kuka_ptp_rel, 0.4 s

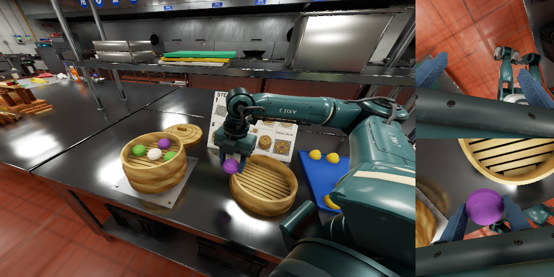R joints 102 73 -93 127 -82 95 -61, 348 -290 953, -1 0 -100, -90 -43 1, 54. L joints -4 136 19 85 135 -103 11, 372 403 1208, 0 0 -100, 0 -100 0, 110. Torso joints 336. Base. Head -32 34. Camera 105 -47 1283, 70 -44 -56, -53 -85 0

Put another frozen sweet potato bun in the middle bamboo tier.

R: PTP_REL {A1 -0.55, A2 -18.91, A3 1.28, A4 -12.62, A5 1.54, A6 -0.62, A7 1.39}
R: GRIP(44.1)
L: PTP_REL {A1 -0.05, A2 -0.03, A3 -0.02, A4 0.06, A5 -0.03, A6 0.08, A7 0.01}
